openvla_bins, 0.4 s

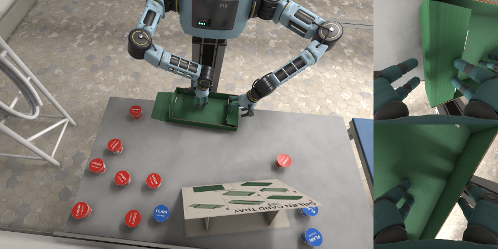R 60 -146 1137, -11 28 95, -25 -94 25, 87, tips 19 -50 131, 19 53 131, -19 50 131, -19 -50 131. L 247 -68 1082, -36 40 84, -92 -30 -25, 55, tips 19 36 118, 19 -36 119, -19 -36 119, -19 36 119. Base. Camera 1799, 1 -49 -87

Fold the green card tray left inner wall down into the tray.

128 128 128 128 128 128 187 128 128 128 128 126 128 128 128 128 128 128 128 126 134 139 123 156 112 24 128 114 122 128 149 119 128 149 119 128 108 119 128 128 128
